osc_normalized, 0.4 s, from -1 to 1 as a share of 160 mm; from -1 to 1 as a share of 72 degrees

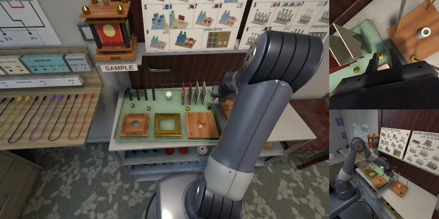R 545 -185 99, 39 -12 -91, -29 -96 0, 34. Base. Camera 17 149 692, 62 -3 -78, -6 -100 0

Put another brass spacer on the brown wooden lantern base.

[0.032, 0.144, -0.159, 0.004, 0.025, 0.160, 0.38, 0.000, 0.000, 0.000]
